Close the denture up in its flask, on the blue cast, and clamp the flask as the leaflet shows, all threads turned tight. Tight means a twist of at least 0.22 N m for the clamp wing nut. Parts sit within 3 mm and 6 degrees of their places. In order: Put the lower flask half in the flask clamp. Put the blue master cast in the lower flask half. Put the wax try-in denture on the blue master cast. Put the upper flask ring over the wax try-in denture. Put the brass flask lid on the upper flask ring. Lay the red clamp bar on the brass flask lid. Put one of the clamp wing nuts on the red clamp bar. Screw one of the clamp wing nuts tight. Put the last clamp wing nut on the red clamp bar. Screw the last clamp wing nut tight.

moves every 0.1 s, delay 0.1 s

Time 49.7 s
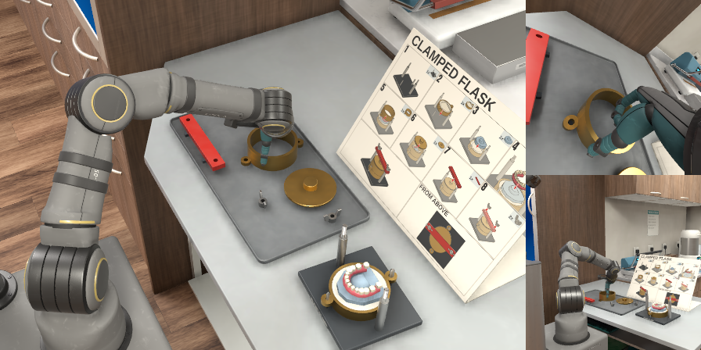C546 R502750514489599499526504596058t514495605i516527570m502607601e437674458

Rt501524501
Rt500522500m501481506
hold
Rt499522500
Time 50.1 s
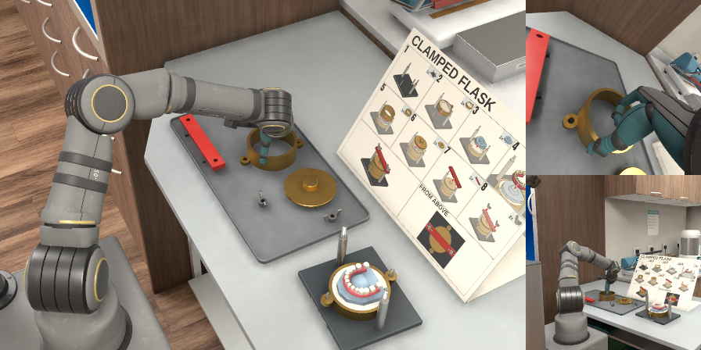C546 R502750514489599499526503596057t516497604i516527570m501607601e437674457

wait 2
R501491499500504500500
R501481499500508500500
R501472498500515500500
R501466497500520500500
R502464495501524500500
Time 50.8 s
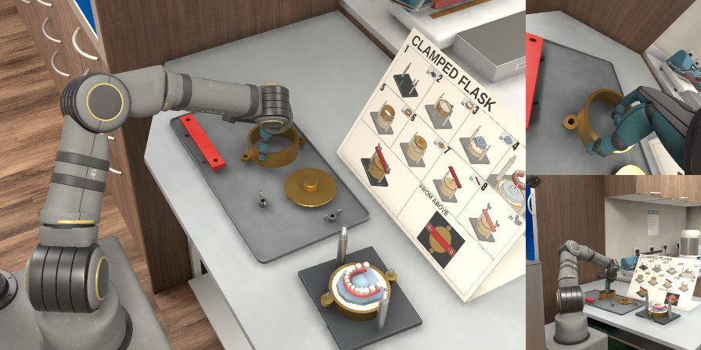C546 R502746514489599500533504594056t516498604i516527570m501607601e435673457

R503464493501526500500
R504465491501527500500
R505466489500527500500
R506468486500527500500
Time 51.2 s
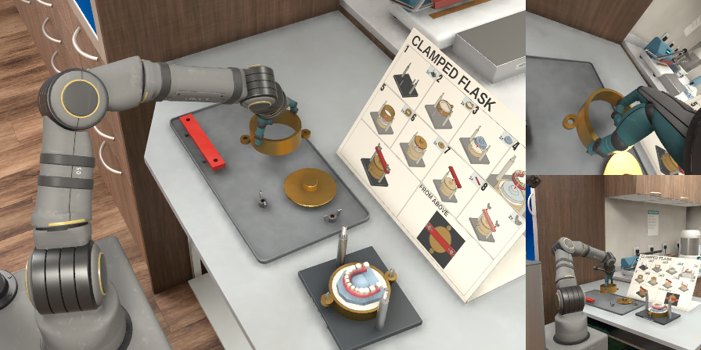C546 R503736513489599503557503582056t516498604i516527570m500607601e428669454

R507470483500526500500
R509472481500526500500
R510475479500526499500
R511477476500527499500
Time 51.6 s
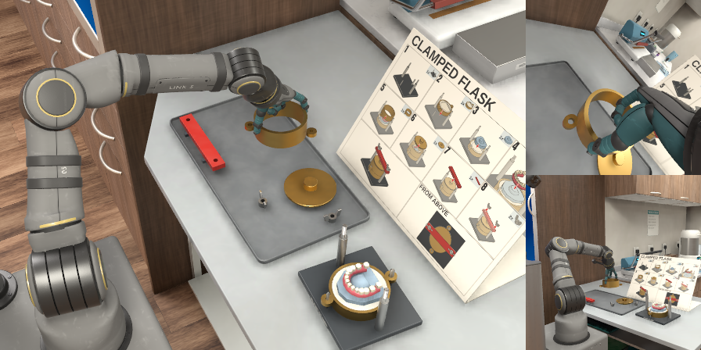C546 R505727508490599506578504563056t516498604i516527570m500607601e421669453

R511480474500527499500
R512483473500527500500
R513485472500527500500
R513488471500527500500
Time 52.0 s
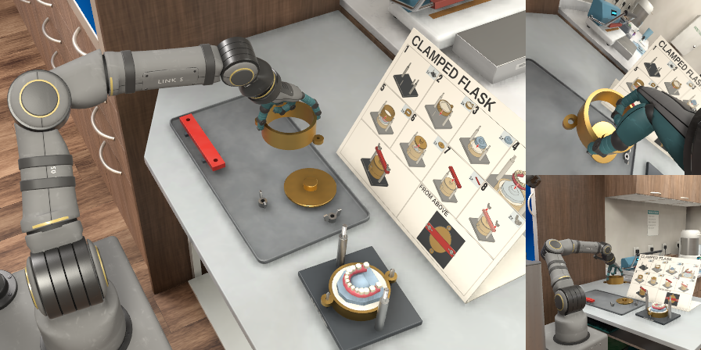C546 R508721501493599509593503537056t516498604i516527570m500607601e415671455

R513490470500527499500
R513492470500526499500
R514494470500526500500
R514495469500526500500
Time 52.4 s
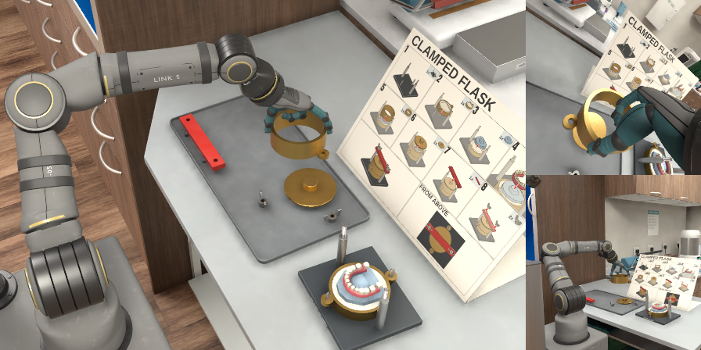C546 R512718492496599511600503509056t516498604i516527570m500607601e414676458

R514495469500527500500
R513495469499527500500e508519514
R514495469499527500500
R514495470499527500500
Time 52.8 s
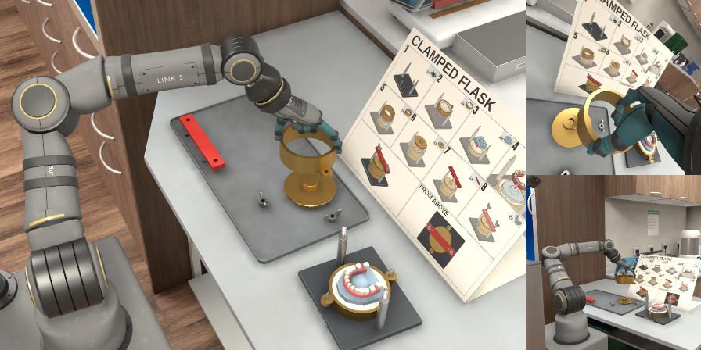C546 R517717483499599512598504480056t516498604i516527570m500607601e415680462

R514495469500527499500
R514495469500526499500
R513495469500526499500
R513495470500526500500
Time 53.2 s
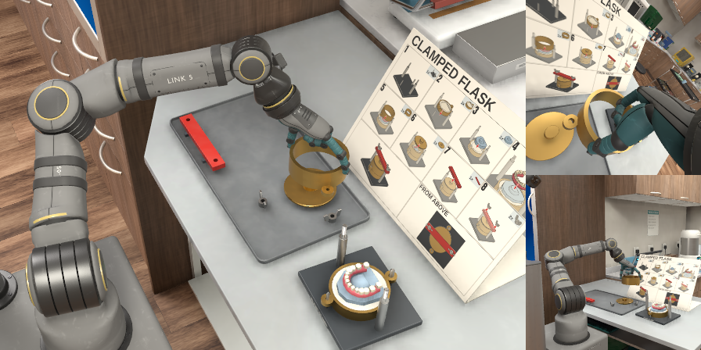C546 R521716473502599511588503452056t516498604i516527570m500607601e420685466

R513495470499527500500
R514495470499527500500
R514495469499527500500
R514496469500527500500
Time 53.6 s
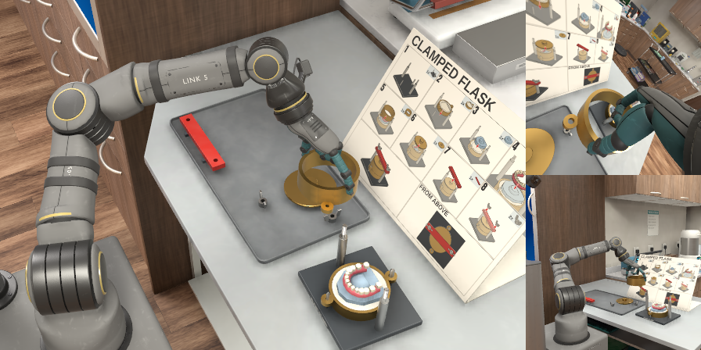C546 R525715464505599510570503429056t516498604i516527570m500607601e427688468

R513495469500526500500
R513495470500526500500
R513495470500526500500e531500494
R514495470499527500500e532499491
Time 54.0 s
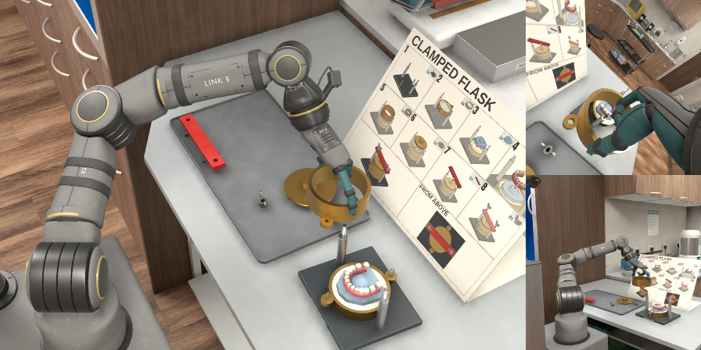C546 R529714455508599508547503412056t516498604i516527570m500607601e436690467

R514495470499527499500
R514495469499527499500
R513496470500526500500e535500486
R513497470500526500500e535496482
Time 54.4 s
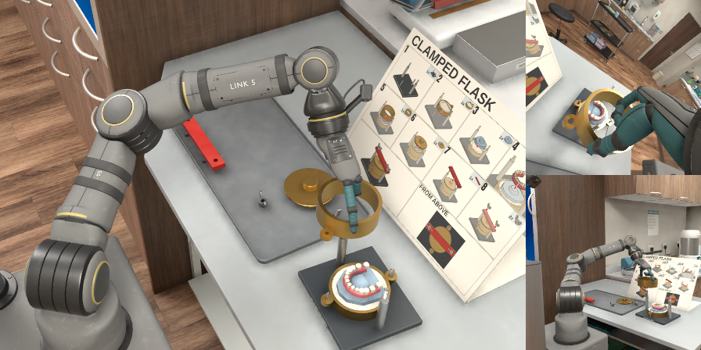C546 R534713446510599505519503402056t516498604i516527570m500607601e447690465

R513499470500526500500e535496480
R513503471500527500500e534496477
R512509473500526500500e532500479
R510520478500520500500e523503485
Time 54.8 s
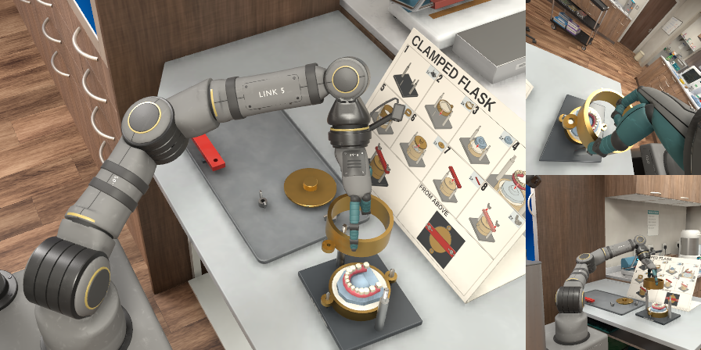C546 R538713436511599502490503400056t516498604i516527570m500607601e458689459

R507530483500514500500e513503492
R504539489
R502542494
R500539497
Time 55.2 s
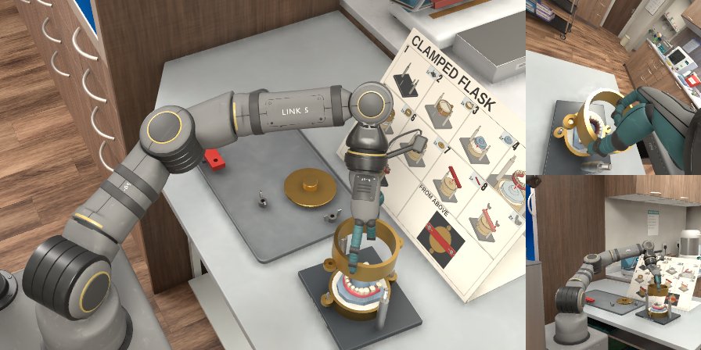C546 R541722430511599500472503404056t516498604i516527570m500607601e464690455

R500531499
R499519499
hold
hold
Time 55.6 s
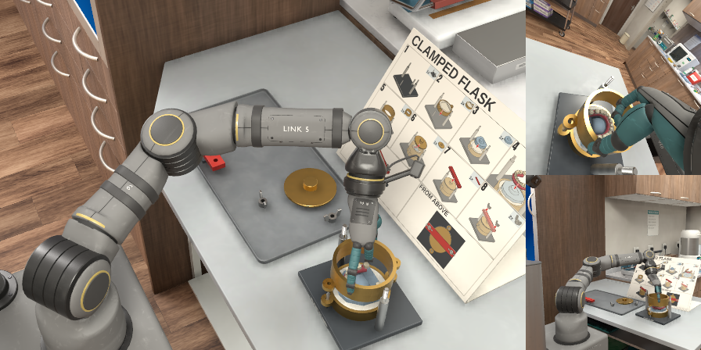C546 R541733430511599500471503404056t516498604i516527570m500607601e463694458

hold
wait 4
R499497500
hold
hold
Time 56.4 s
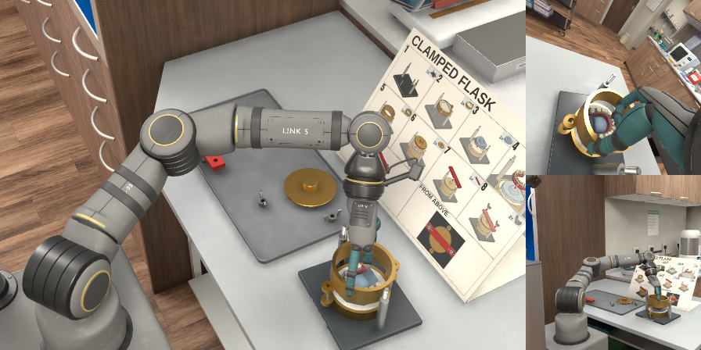C546 R541734430511599500471503404056t516498604i516527570m500607601e463694458

hold
hold
R500498499499500499500
R499498499498499497500
R499499499498499496500
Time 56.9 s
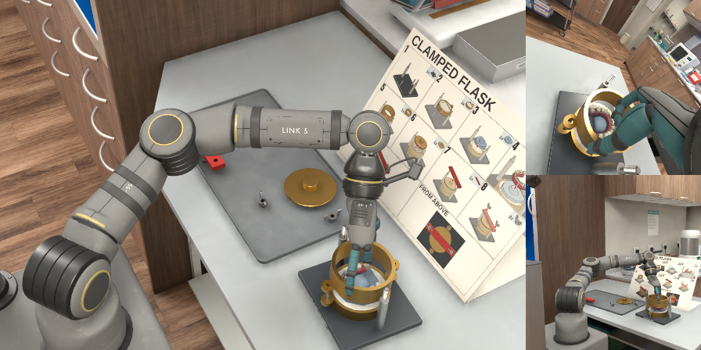C546 R541734430511599500471503404056t516498604i516527570m500607601e462694458

R499501499
R500503500
R500505499
R500506499
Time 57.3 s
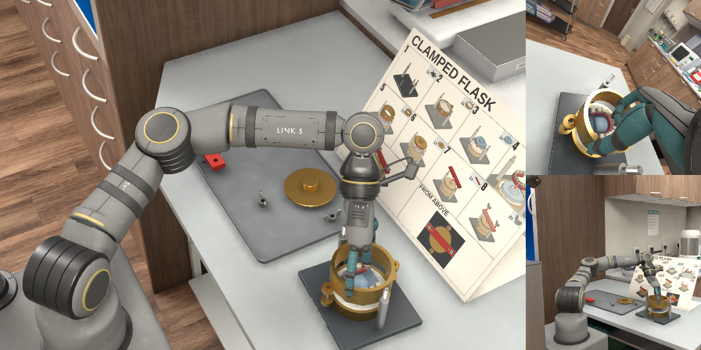C546 R541735430515599498472503404056t516498604i516527570m500607601e460695460

R499506499
R499505499
R500505500e499499500
R500505499e499496499
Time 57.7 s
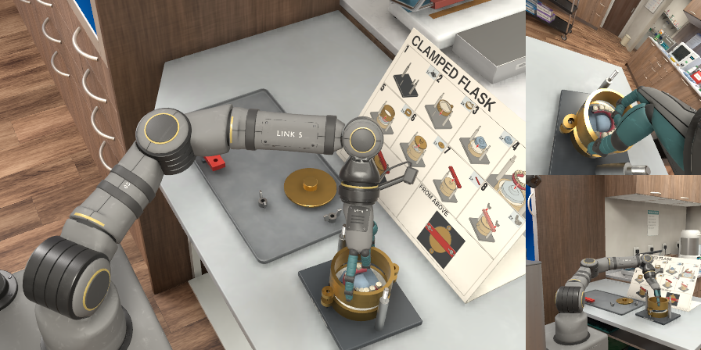C546 R541738430515599498472503404056t516498604i516527570m500607601e460696460

R500506499e500495498
R500505499e498497499
R499504500e500498499
R500503499e500500500
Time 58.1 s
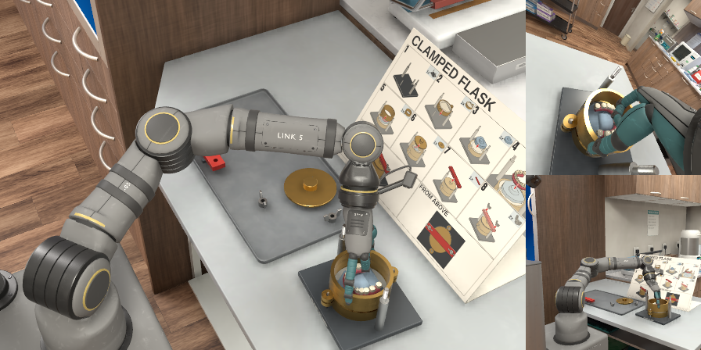C546 R541740430515599498472503404056t516498604i516527570m500607601e460695460

R500502499
R500501499
hold
hold
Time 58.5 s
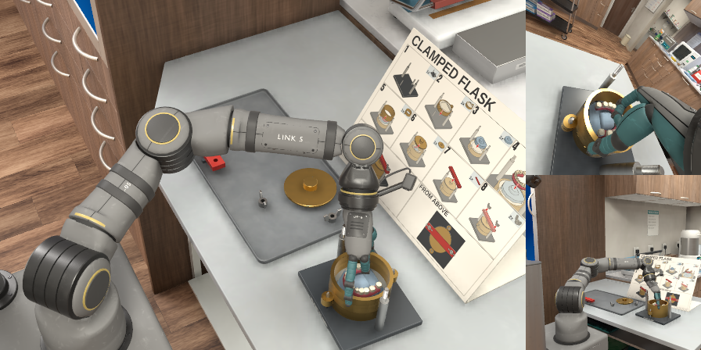C546 R541741430515599498472502404056t516498604i516527570m500607601e460695460

Rt495488497m500513493
Rt494481494m500517488
Rm500520485
R500502500t496484492m501512490
R500502500t498495497m502501500
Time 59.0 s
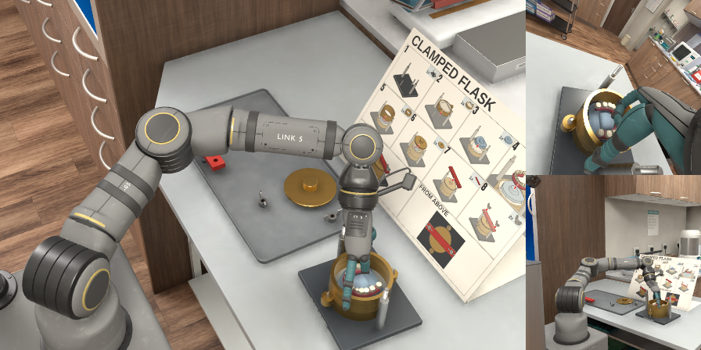C546 R541741430515599498472502404080t510481600i516527570m500624589e460695460

Rt499501500m502495505
Rt500505503m502494506
hold
Rm501498502
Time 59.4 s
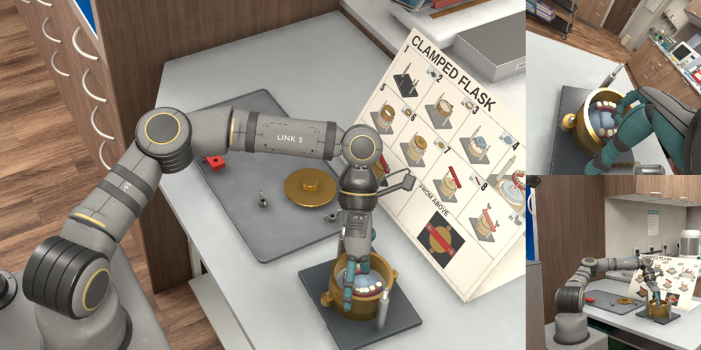C546 R541741430515599498472502404080t509480599i516527570m503621593e460695460

hold
hold
R500488502500499500500
R498476506500497500500
R496464515500494501500
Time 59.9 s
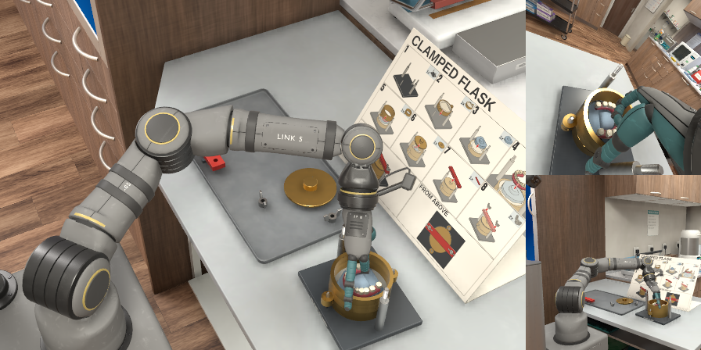C546 R541740430515599498473502404078t509482600i516527570m503620594e460695460

R492460525500490502500
R489462538500487503500
R485466549500485503500
R483472558500483503500
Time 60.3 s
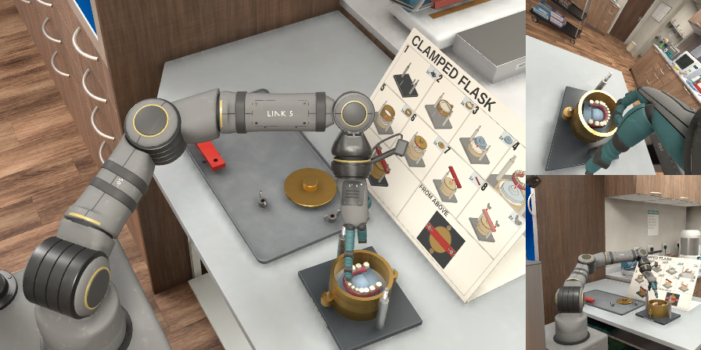C546 R538728439513599500483502401078t509482600i516527570m503620594e457690460

R481478563500482504500
R480483565500481504500
R480487566500480504500
R480492566499480504500
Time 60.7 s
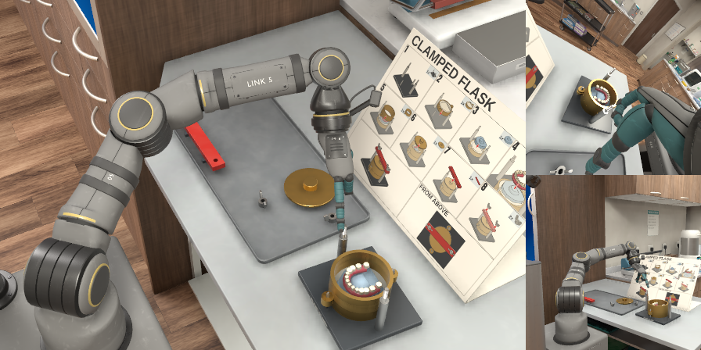C546 R532721458509600501502501400078t509482600i516527570m503620594e451688462

R481497565499481504500
R482507559499482504500
R484517553499484504500
R487530543499485503500
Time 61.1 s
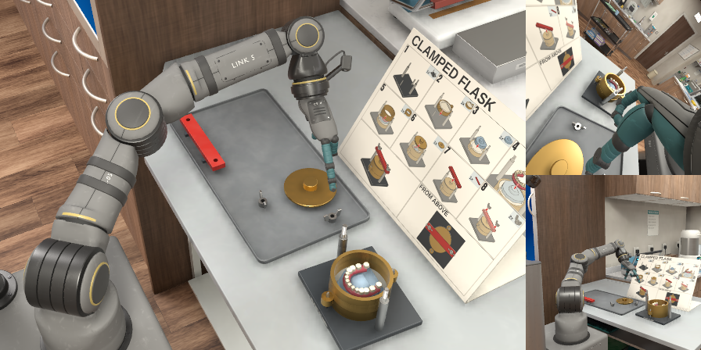C546 R526721478505600501523500403078t509482600i516527570m503620594e449690464

R490540534499486503500
R494547523500486503500
R496549515500487502500
R498545508500490502500e487512508
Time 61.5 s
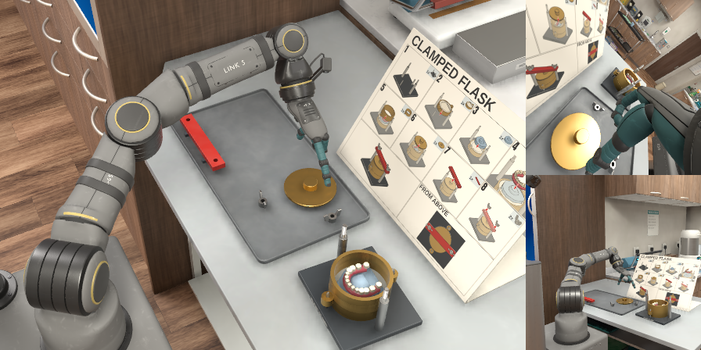C546 R522733489501600500538500407078t509482600i516527570m503620594e446695467

R499537503500493501500e489509506
R500525500e494505503
R501513499500498500500
R501504499
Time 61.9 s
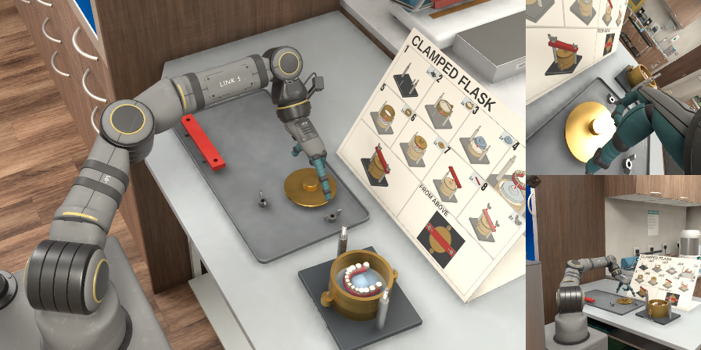C546 R522745491500600500545500411078t509482600i516527570m503620594e443698469

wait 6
R501500499
hold
hold
Ri500500503m500499501
Rt501502501i501508520m500482509
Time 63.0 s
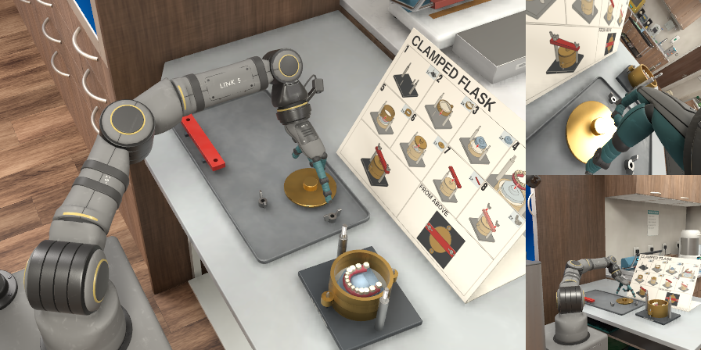C546 R522745491500600500545500411078t509482600i516527570m503620594e442699469

Rt502504502i501532535m500444508
Rt503506503i499553532m501425484
Rt503506503i496555515m502436463
Rm502467463
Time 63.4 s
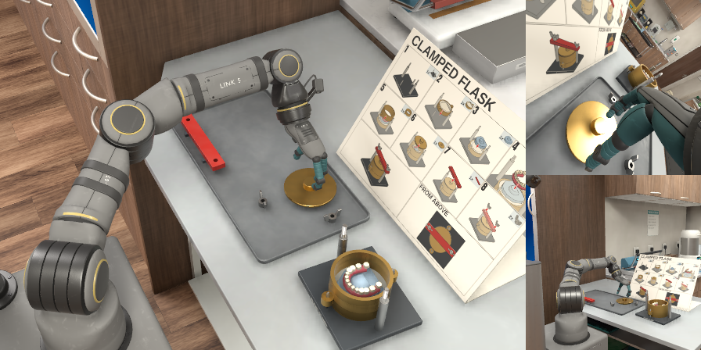C546 R522745491500600500545500411061t511486602i517564607m503555596e443699469

Ri497516496
hold
Rm500499495
Rt500505501i500490501
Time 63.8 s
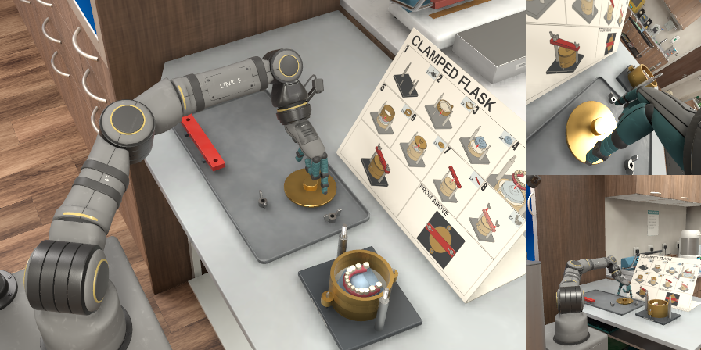C546 R522745491500600500545500411060t513490603i513589604m505537566e443699469

R501501499t500511501i500484501
R501502499t500515501i500484501
R500504499t500513500i500487500
R500504499t500512500i500494500
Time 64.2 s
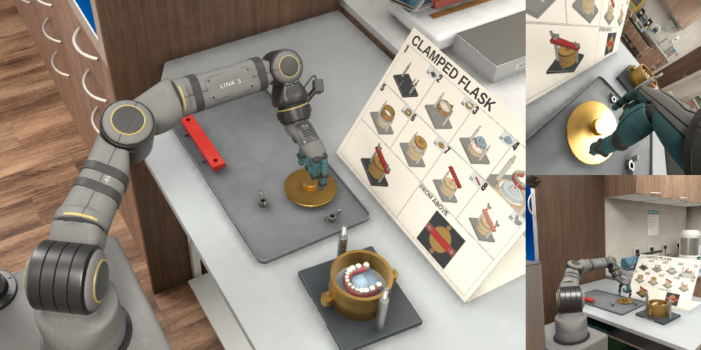C546 R522746491500600500545500411041t513501605i513573605m505536563e443699469

R500505499t500506500i500494500
R500505499t500506500
R500506499
R500506499t500504500
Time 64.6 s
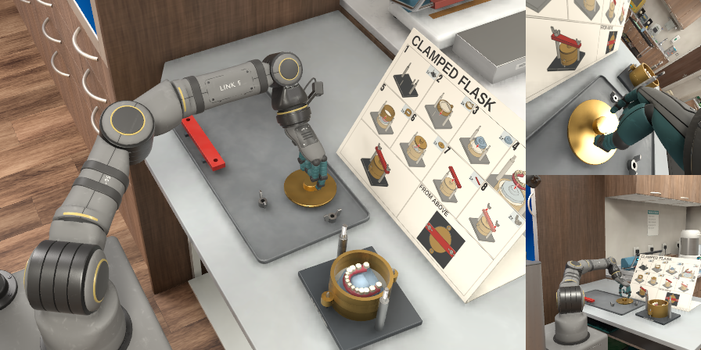C546 R522747491500600500545500411028t513510604i513566605m505536563e442699469

R500507499t500508499i500491499m500500499
R501506499t500501500i500499500m500501500e501498499
R501506499i500501500e502497499
R501506499500499500500e501494498
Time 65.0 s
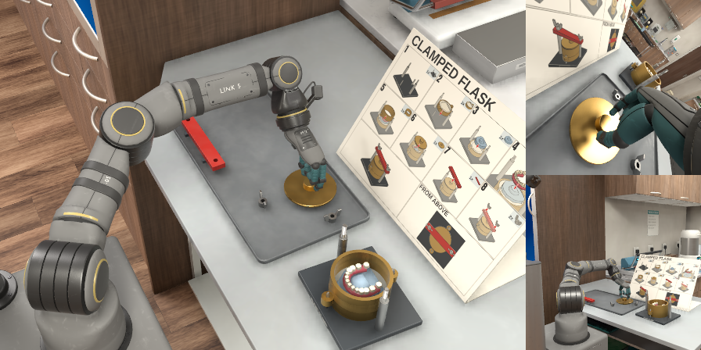C546 R522750491500600500545500411021t513515604i513562605m505536562e442700470

R500506499e500498500
R500504499
hold
hold
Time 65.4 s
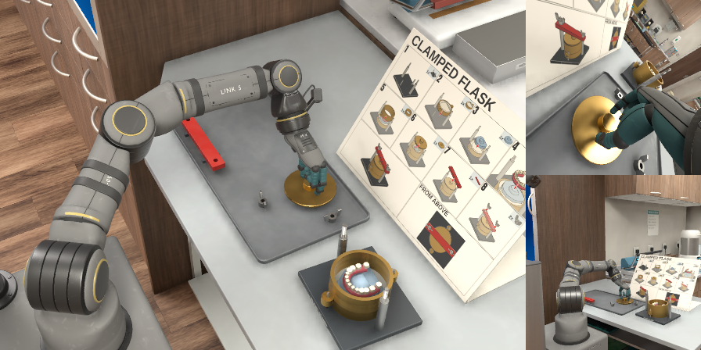C546 R522752491500600500546500411025t513513604i513565605m505537563e442699469

hold
Rt500503500i500498500
Rt500505500i500495500
hold
Rt500505500i500496500
Rt500504500i500496500
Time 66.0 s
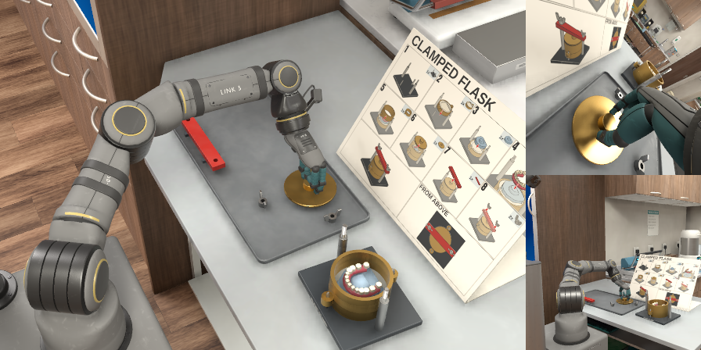C546 R522752491500600500546500411019t513517604i513561605m505537563e442699469

Rt500504500i500496500
Rt500504500
Rt500499500i499496500
Rt500507499i500494499
Rt502523493i503479493m500500498
Rt504537483i506467483m500500497
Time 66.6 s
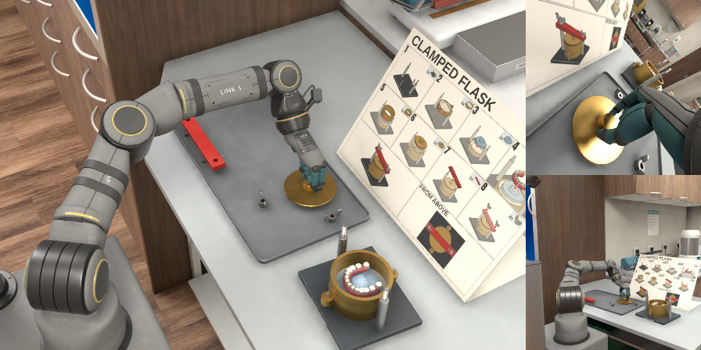C546 R522752491500600500546500411015t513520605i513558605m505537563e442699469

Rt505540479i507463479
R501498499t505538480i506465480m500500497
R501491498500499500500t503531486i504470486
R501481497500498500500t503527489i504474489m500500497
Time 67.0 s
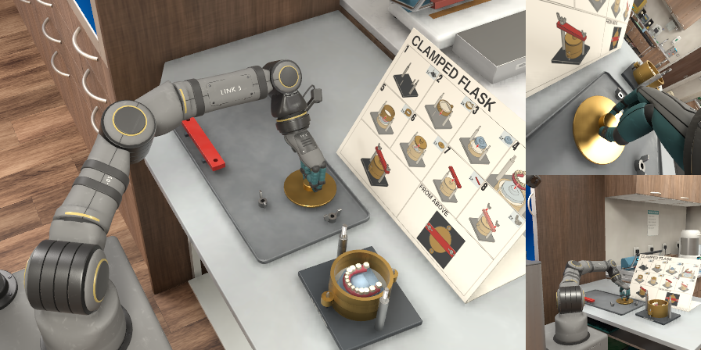C546 R522752491500600500546500411011t513523604i513556605m505537560e442699469

R502469494500494500500t503531486i504470486
R502459490500490500500t504534483i505466482m500500497
R504450482500485500500t505537480i506463479
R507446473500481500500t506539478i506462477m500500498
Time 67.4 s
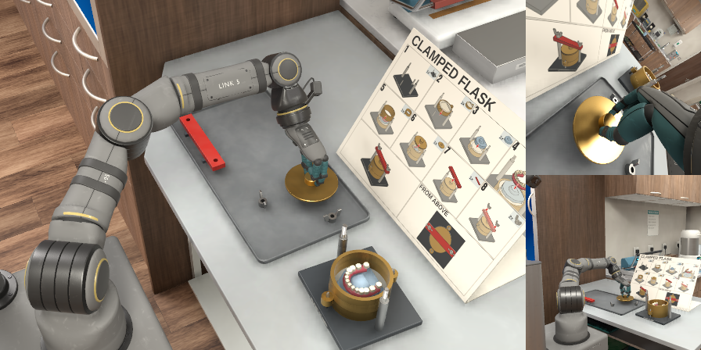C546 R522745490500600500550500414011t512523604i514556605m505537557e441696469

R510447463500477500500t506539479m500500498
R512453455500475500500m500500498
R513461449500475500500
R514468445500475500500
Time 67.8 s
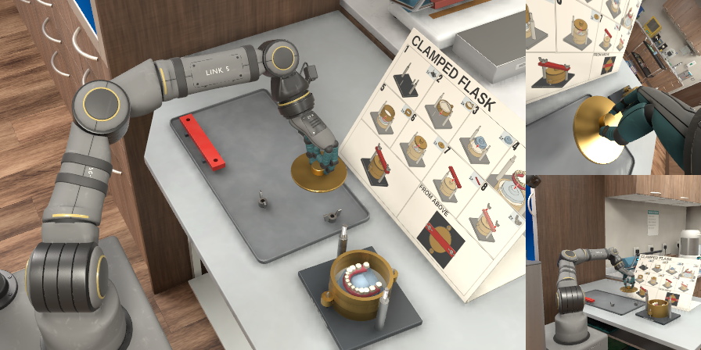C546 R525729481500600500569500427010t512524604i514556605m505537554e434683465

R515474442500475500500
R516478441500474500500e496457461
R516480440500474500500e501458455
R516481440500474500500e505459449
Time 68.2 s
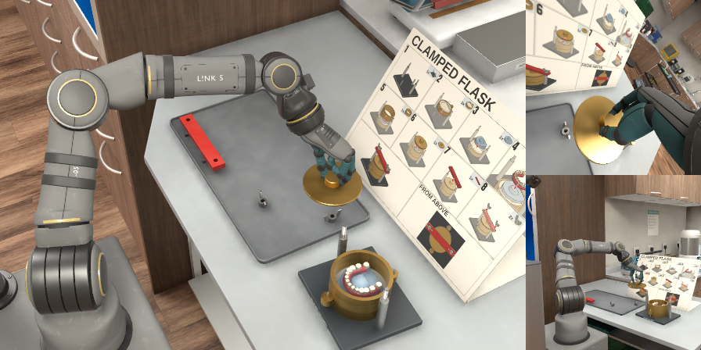C546 R530721463500600500586500449010t512524604i514556605m505537553e430670455

R516481440500475500500e508463445
R516481441499476500500e511468443
R515483445499479500500
R514487450500482499500
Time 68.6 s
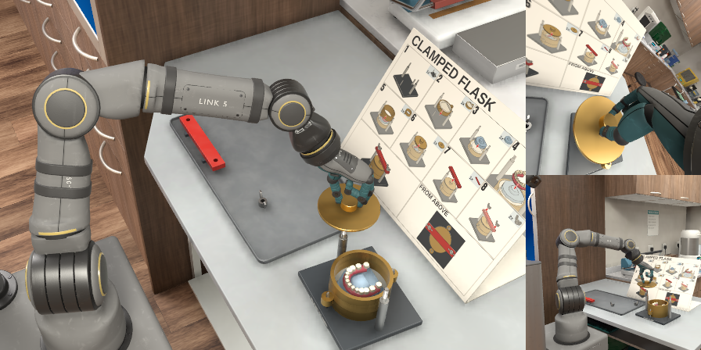C546 R535716445499600500597501475010t512524604i514556605m505537553e432658439

R511497458500486499500
R509507467500489499500
R506520477500493500500
R504531485
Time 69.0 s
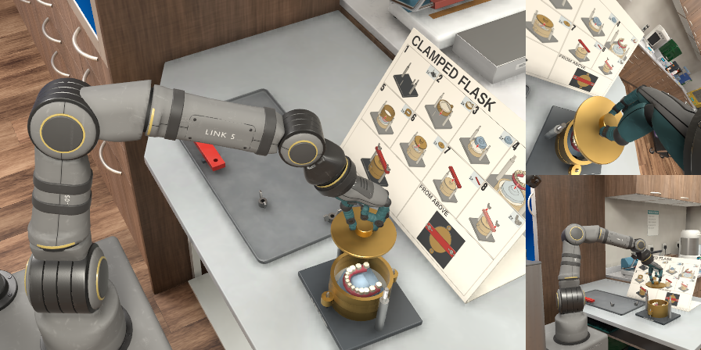C546 R539714430500600500600500492010t512524604i514556605m505537553e435653425

R503537492
R501538496
R501533499
R500526500
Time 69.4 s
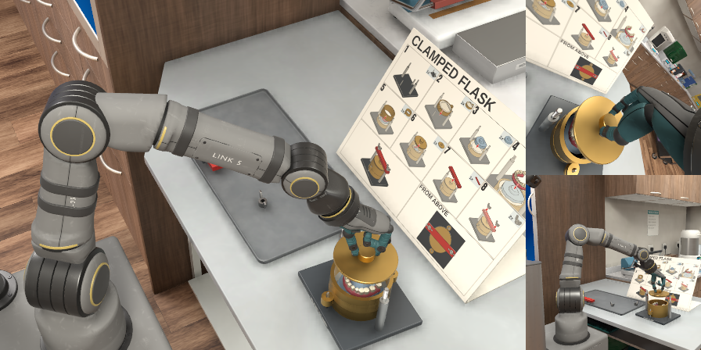C546 R540725427499600500600501495010t512524604i514556605m505537553e439654425

R500516500
hold
hold
Rt507538479m500501499
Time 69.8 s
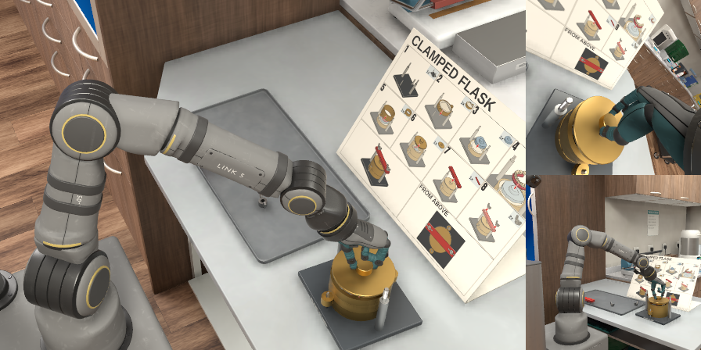C546 R540733427500600500600500495010t512524604i514556605m505537553e441655427

hold
hold
hold
R500497501499500499500
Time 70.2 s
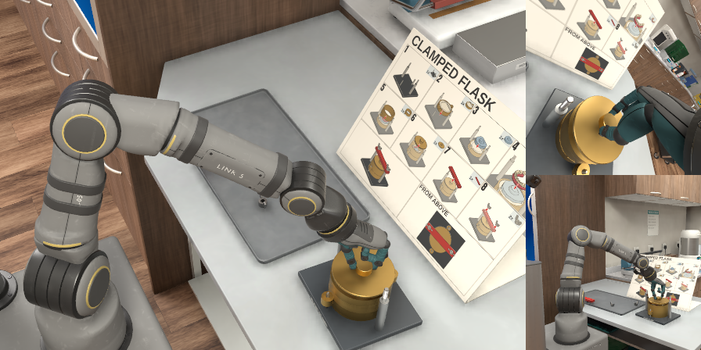C546 R540733427500600500600500495011t513524604i514556605m505538552e441655427

R499498501498500498500
R499499501
R499500501
R500501500500500500500
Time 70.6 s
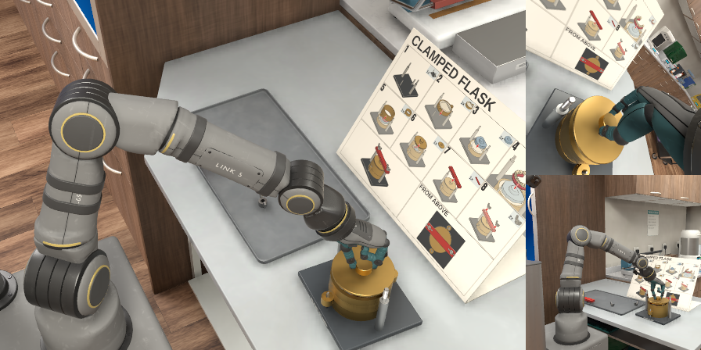C546 R539733427501600498600499495011t513524604i514556605m505538552e441655428

hold
R501501499
R501500499
R500501499
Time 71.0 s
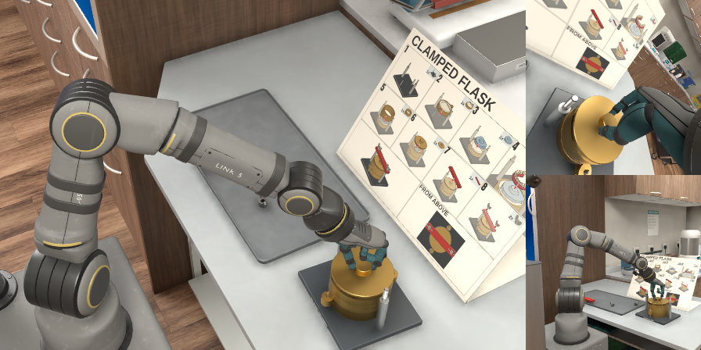C546 R539734427501600498600499495011t513524604i514556605m505538552e441655428

R500501500
R500501500
hold
R500500499
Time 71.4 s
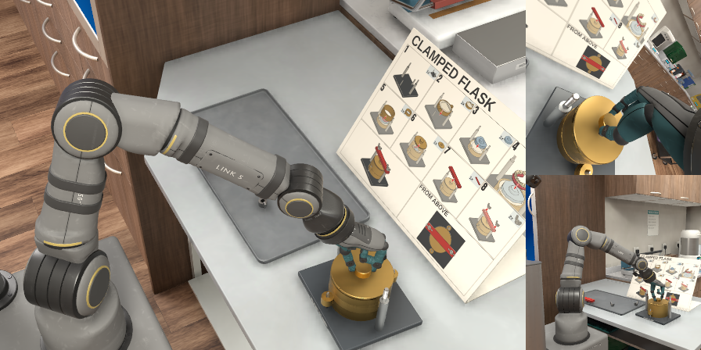C546 R539735427501600498600499495011t513524604i514556605m505538552e442655428

R500499499
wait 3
R500500500t503521492i503478492
R500499500t499500500i500499500
Rt500499500i500501500
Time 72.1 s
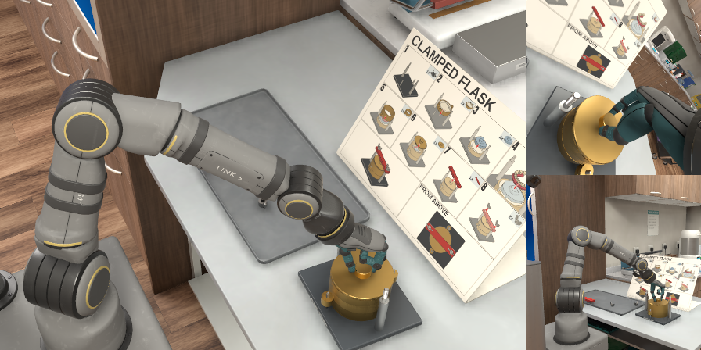C546 R539735427501600498600499495011t514523604i515557605m505538552e442655428

R500497500t500499500i499501500
R500490500t500499500i499501500
R499482501500499500500t500498500i500502500
R497471504500498500500t500490500i500509500m500499504
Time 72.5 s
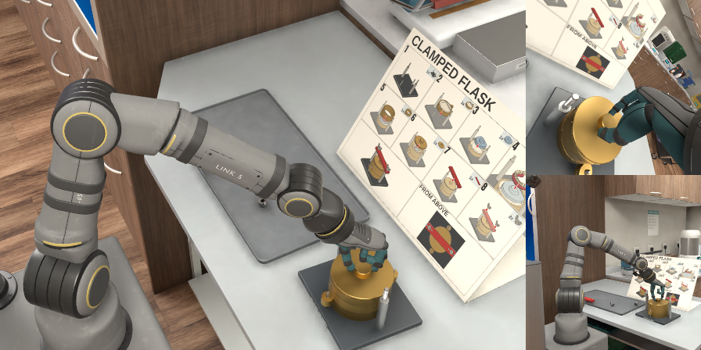C546 R539734427501600498600499495015t513521604i514560606m505538552e441655428

R493463509500497500500t500489500i500511500m500500505
R488461517500496500500i499507500m500500505e478492482
R482465525500495500500t499496500i499502500m500500505e476492482
R474476534500494501500m500499504e473495490
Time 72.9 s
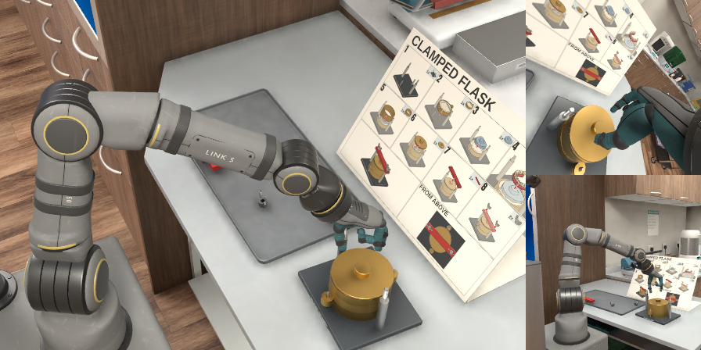C546 R537723430502600499600498499030t513511604i513569606m505538557e436653425

R467486543500493501500m500499504e469498504
R461498551500492501500t500501500
R458506556501492501500m500500502
R457513557501492501500
